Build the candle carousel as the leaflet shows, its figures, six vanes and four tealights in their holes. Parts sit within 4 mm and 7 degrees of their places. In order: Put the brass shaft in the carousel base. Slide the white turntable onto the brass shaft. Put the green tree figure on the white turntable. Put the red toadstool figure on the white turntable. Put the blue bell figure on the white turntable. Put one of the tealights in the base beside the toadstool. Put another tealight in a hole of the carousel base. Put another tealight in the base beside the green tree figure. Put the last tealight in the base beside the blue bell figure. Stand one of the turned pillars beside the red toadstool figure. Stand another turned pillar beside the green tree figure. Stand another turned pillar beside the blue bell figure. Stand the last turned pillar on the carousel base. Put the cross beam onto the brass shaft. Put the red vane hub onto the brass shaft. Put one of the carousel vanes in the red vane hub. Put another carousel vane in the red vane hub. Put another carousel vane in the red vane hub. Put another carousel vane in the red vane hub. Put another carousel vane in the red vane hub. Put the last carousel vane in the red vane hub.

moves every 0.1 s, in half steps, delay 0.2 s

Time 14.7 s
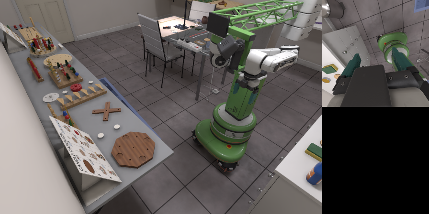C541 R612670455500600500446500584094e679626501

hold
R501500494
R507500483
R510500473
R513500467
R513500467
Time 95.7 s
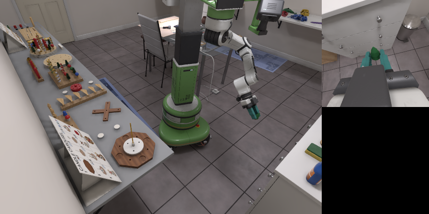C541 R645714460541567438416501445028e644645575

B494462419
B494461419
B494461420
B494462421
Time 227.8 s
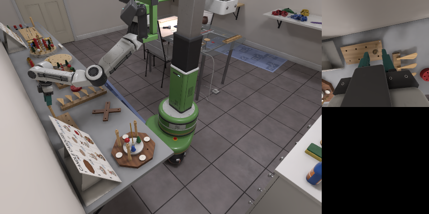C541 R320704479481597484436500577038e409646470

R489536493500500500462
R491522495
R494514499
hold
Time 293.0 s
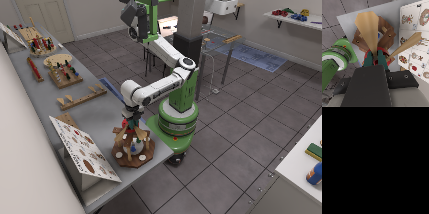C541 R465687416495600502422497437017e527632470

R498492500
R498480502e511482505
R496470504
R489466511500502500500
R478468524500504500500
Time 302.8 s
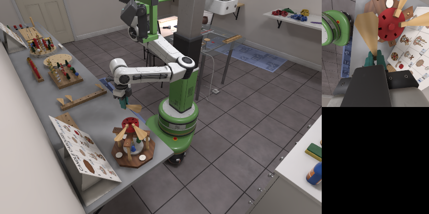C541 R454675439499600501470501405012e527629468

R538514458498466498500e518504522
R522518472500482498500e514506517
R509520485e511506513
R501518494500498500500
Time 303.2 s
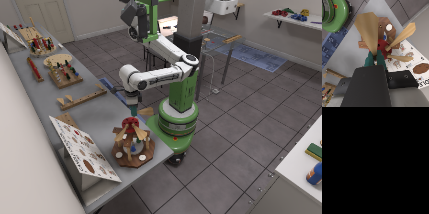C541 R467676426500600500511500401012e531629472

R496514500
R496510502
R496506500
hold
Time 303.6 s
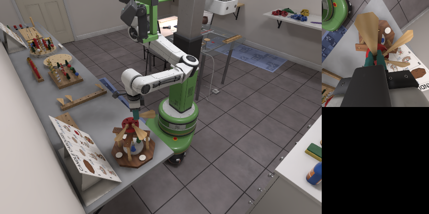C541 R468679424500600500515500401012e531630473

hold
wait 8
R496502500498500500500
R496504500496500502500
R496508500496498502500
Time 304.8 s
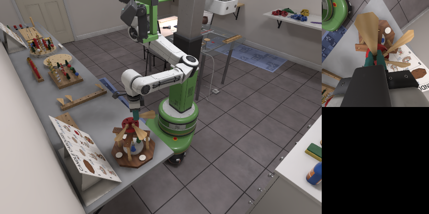C541 R468679424500600500514500401012e531630473

R496512500494498505500
R496514500494498505500
R496516500
R496516498498500500500
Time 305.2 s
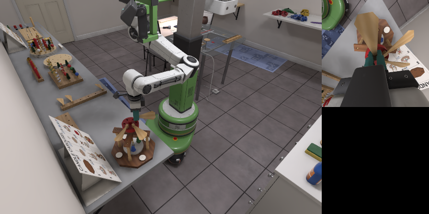C541 R468681424497600496515497401012e532632475

R496516498
R496516500
R496518500
R496518500
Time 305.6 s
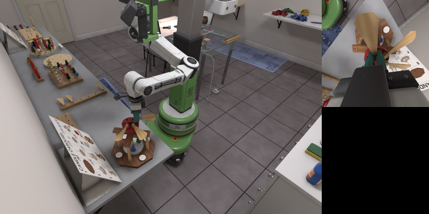C541 R468683423497600495516496401012e533634476

R496516500
R496512500
R496508500
R496506502
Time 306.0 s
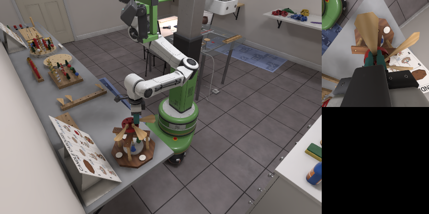C541 R468686423497600495516496401012e532636477

hold
hold
hold
hold
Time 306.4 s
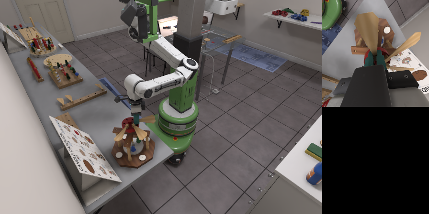C541 R468687423497600495516496401012e532637477

R498502496500508500500
R497502494500518500500e509490505
R495502490500532500500
R495502486500544500500
R493502485500558500500e504484498
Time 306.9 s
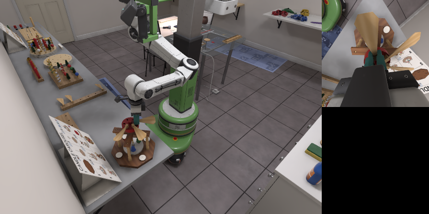C541 R468687423496600495510496401012e532636477

R492502483500566500500e501480494
R488502481500570500500e499480490
R486504483500570500500
R484504483498570498500
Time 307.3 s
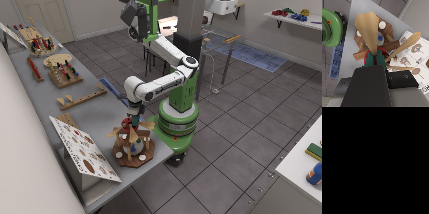C541 R467687420495600497470496405012e531632474

R483502486498572498500
R481502488500572500500e491484485
R479502490500570500500e491484485
R477502492500570500500e491486487
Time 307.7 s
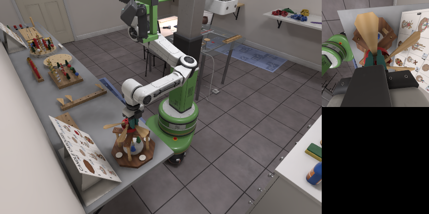C541 R465687416494600500426496432012e528630470

R478502496500572498500
R478502498500572498500
R476504500500570500500
R478504502500562500500
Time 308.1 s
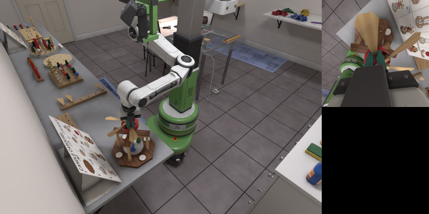C541 R461687414495600503402496478012e525626466

R482502504500554500500e497488494
R486502503500540500500
R490502501500524500500
R492504501500512500500
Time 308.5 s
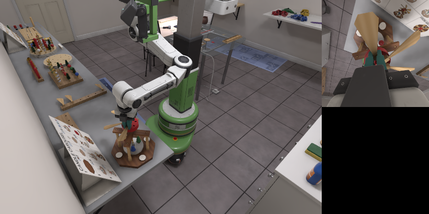C541 R458687414497600504402496520012e522625462

hold
hold
hold
R496502502500500500510
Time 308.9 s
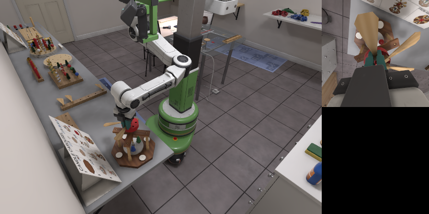C541 R456687414497600505407496536012e521624462

R496502502500500500505
R496502500
hold
hold
hold
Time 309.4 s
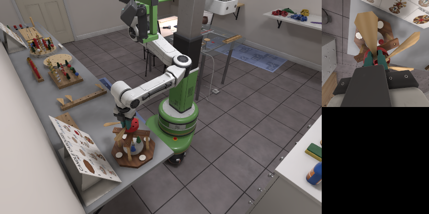C541 R456687415497600505407496536017e521624462

R498500500
R498492500
R496480500
R496470502
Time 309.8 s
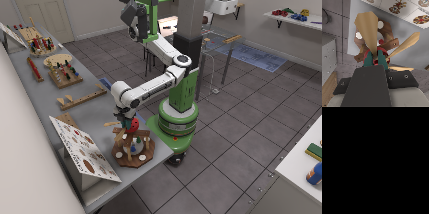C541 R456687415497600505407496536017e521624462

R493464511500500498500
R490462525
R480468546500504498511
R470478569500508498500e519488514
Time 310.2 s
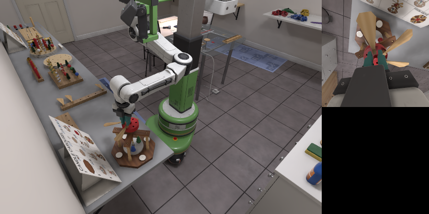C541 R456679416498600504407496536017e521621461

R458488588500516500500e515492513
R449496601500526500500e507498507
R440502608502534498500e498504498
R432508609502542498500e483508488
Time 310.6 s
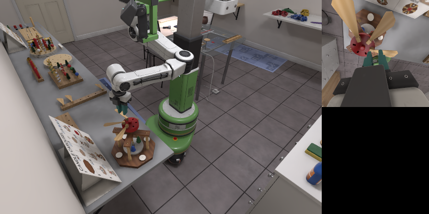C541 R449675432499600504410497544024e523618462

R425512607500548500500e472510480
R421516604500550500500e455512472
R419520600502550498500e441516465
R416524594502548498500e424518463
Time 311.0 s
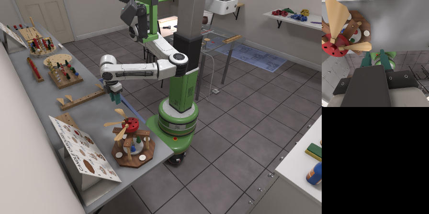C541 R436676454500600503428498570028e516620457

R412528590500550500500e412516464
R407532587500550500500
R405534583500550500500
R405536579500550500500
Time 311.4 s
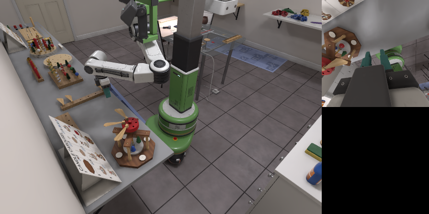C541 R418681474503600503458499591028e494623447

R402538575500550500500
R400540571500548500500e386516504
R400544569500548500500e391514512
R398546566500548502500e398514521
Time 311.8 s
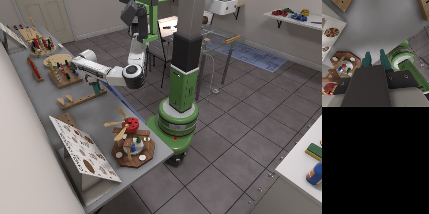C541 R398688491504600501494499600028e464629443

R395550562500546502500e402514529
R395550558500546502500e407510535
R394554554500546502500
R394556552500546502500
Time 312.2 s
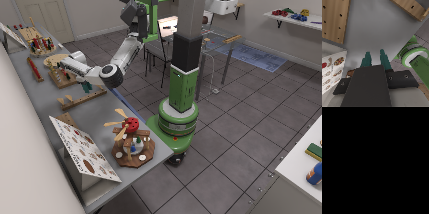C541 R377697505504600500528499596028e435633449

R392558550500546502500
R392558546500544502500
R393560540498540502500e435508556
R399562535498534502500e441508558
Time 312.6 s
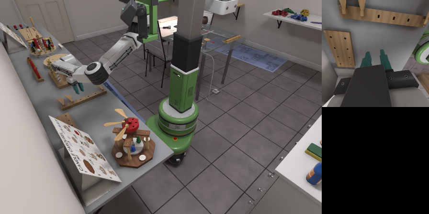C541 R356708516504600498559499581028e413637462

R410560530500526502500e457512552
R428556523500516502500e474514541
R449546513500508504500
R468536505
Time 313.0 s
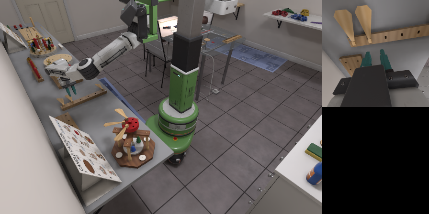C541 R337720524504600497576499565028e398641479

R482524500
R490516499
R494510499
hold
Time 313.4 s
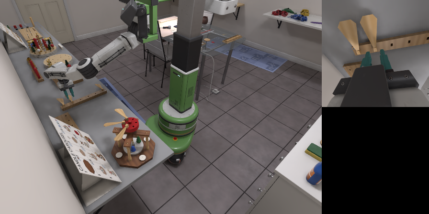C541 R332726525502600497577500564028e394644486

hold
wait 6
R494506501
R494508501
hold
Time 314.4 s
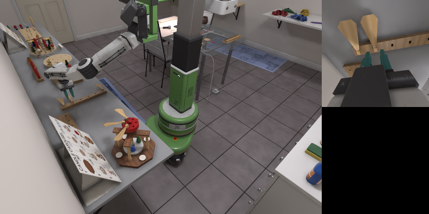C541 R332727525502600497577500564028e394644486

hold
hold
R496512500500500498500
R496522500
R496534500500500498500
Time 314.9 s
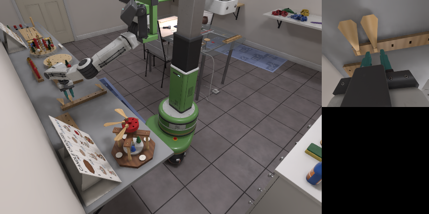C541 R332727525502600497577500564028e394644486

R496542498500500498500
R496546498
R496542498498500498472
R494530499
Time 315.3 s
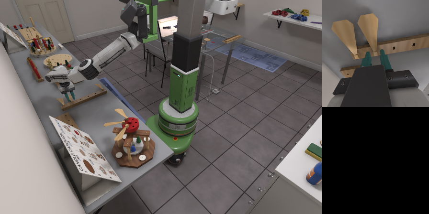C541 R332734525503600497577499564028e394647489

R494518501
hold
hold
R496506498
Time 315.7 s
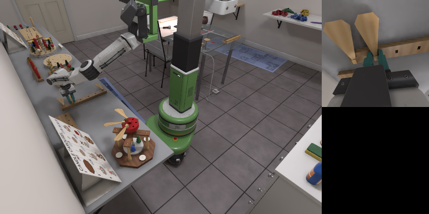C541 R332739525504600496577499564015e394650492

hold
hold
hold
hold
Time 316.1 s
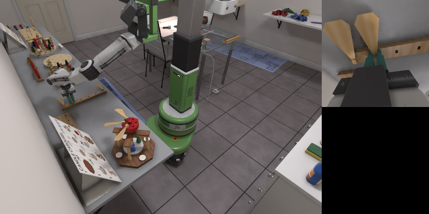C541 R332739525504600496577499564013e394650491

R494502501
R494498501
R494490501
R494482499e511480465
R496474498e512476461
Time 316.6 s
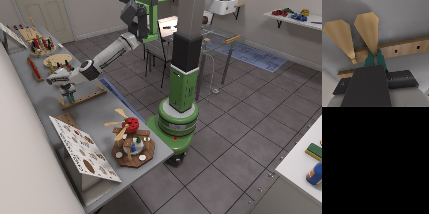C541 R332738525504600496577499564013e394650491

R500468496e516476456
R511462493500492500500e525476445
R527460487502482500500e536476432
R546456478502466500500
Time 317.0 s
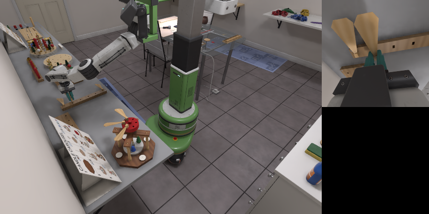C541 R333731524504600496577500564012e394646488

R565452468500450498500
R583450458500436498500
R592450451500428498500e604490404
R598450447502426498500e614488409
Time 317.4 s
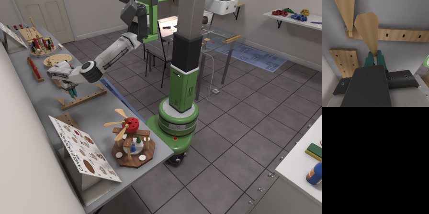C541 R345720519504600498555500584012e402643475

R598450447502426498500e621486417
R597452445500428498500
R597452443500432498500
R595450441500434498500
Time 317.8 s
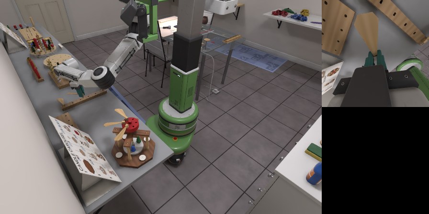C541 R366709508504600501504499600012e422641459

R595450439500434498500
R593450437500434500500e650478466
R593450435500436500500
R593452435500436498500
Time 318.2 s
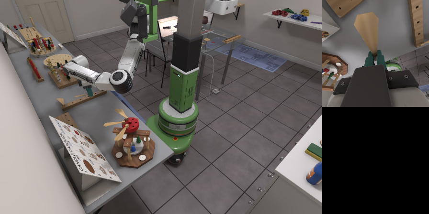C541 R387697495503600502457499590012e447640449

R590454434500436498500
R590454430500436500500
R590454428500438500500e659470528
R588458426500438498500e652466536
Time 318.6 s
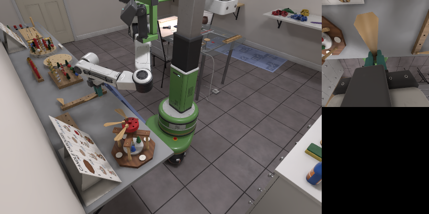C541 R407687481501600503421499561012e474637446

R585460424500438498500e643460545
R585462422500436500500e639440552
R585464418500436500500e628442559
R583470414500436500500e610462564
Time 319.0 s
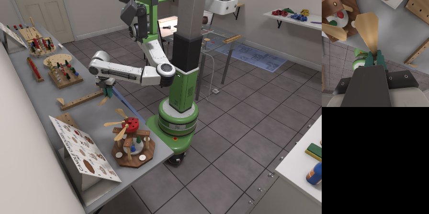C541 R426677465499600503402499520012e501630452

R580476410498436500500
R580482406498438498500
R578490405498440498500
R570502403498448500500e546494542
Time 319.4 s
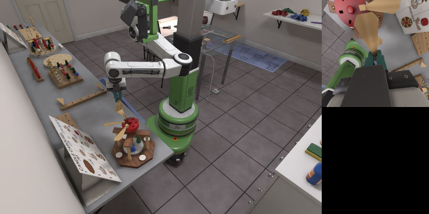C541 R445670446498600502404498473012e521622461

R562512404498458500500e531498529
R550524415498472500500e518502518
R538532428498484500500
R521534448498492498500
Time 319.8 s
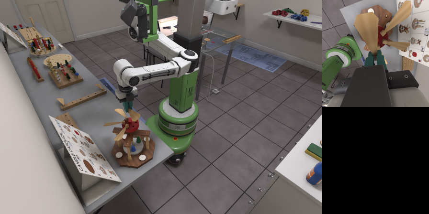C541 R460670426497600501419498441012e529620468

R509534467
R501528484
R497522494
R496516500
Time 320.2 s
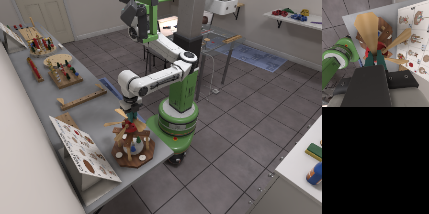C541 R465677416497600500423498436012e528623468

hold
R496506500
R496504500
hold
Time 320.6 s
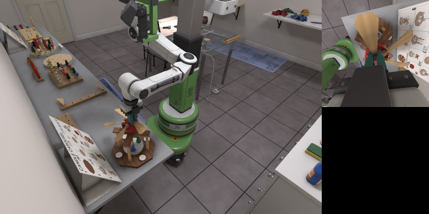C541 R465679416497600500423498436012e528624468

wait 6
R498500500
hold
hold
hold
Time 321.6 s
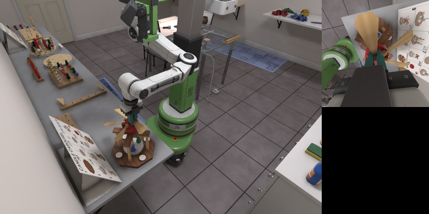C541 R465679416497600500423498437012e528624468

R496504500502500502500
R496506500502500504500
R496508500502500504500
R498512500505502506500
R498514498505502506500
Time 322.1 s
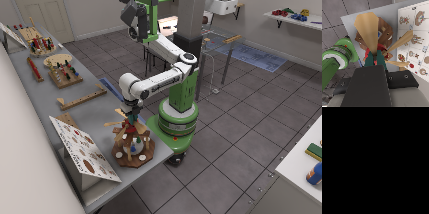C541 R465679416496600501423498437012e528625468

R496516498502500504500
R494516501
R496516500
R498518500500500500500
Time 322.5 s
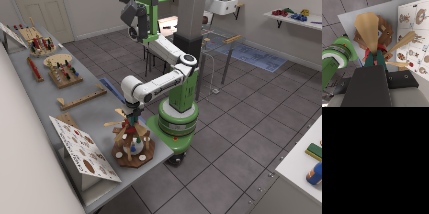C541 R465681415492600503422496437012e528627469

R496518500
R496518500
R496516502
R496514502
